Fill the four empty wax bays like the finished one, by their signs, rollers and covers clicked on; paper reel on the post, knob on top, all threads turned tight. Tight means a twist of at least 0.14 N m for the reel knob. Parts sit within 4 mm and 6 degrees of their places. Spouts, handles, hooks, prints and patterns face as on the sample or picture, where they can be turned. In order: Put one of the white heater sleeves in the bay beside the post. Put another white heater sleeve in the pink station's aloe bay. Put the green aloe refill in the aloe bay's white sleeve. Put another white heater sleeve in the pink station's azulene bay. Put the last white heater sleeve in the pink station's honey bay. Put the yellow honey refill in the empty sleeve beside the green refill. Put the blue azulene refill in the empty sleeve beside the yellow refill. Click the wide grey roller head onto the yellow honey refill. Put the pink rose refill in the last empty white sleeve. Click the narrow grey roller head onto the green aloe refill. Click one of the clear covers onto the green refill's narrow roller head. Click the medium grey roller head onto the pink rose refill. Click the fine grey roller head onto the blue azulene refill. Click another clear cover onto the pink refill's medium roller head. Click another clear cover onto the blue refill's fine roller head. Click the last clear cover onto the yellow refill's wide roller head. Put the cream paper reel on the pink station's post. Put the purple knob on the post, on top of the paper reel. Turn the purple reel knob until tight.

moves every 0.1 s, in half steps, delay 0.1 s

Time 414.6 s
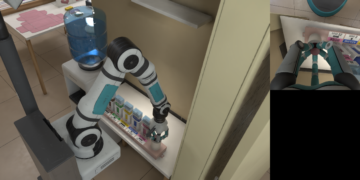C543 R537766441500600500511500599024t500480647i519494646m512517646r488516646l481494647e493615416

R499496498500604500500
R499496498500604500500m488482488r512482487l523506486
R499496498500602500500
R499496498500602500500
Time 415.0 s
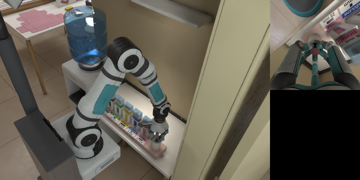C543 R537766441500600499584501555024t500480647i519494646m512517646r488516646l482494647e493615416

R499496498500604500500
R499496498502604499500
R499496498502604499500
R499496498500604500500
